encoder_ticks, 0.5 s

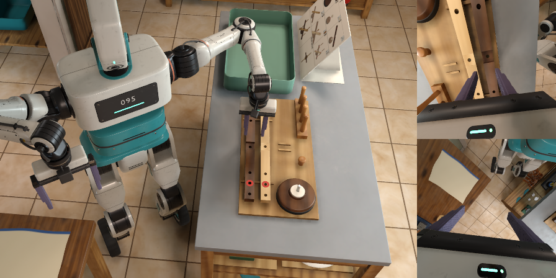R joints -25 132 52 110 131 -93 48, 363 -248 1165, 0 0 -100, 0 100 0, 128. L joints 109 114 -110 135 -98 93 -11, 238 438 918, 1 0 -100, -55 -83 -1, 52. Torso joints 378. Base. Camera 1088 -214 2225, -54 29 -79, 46 89 1
1762,3547,2640,3297,3542,991,2599,128,3284,3339,798,3583,938,3104,1922,52,378,0,0,2048

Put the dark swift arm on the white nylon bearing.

1762,3547,2640,3298,3541,991,2600,128,3273,3343,789,3581,931,3093,1921,52,378,0,0,2048
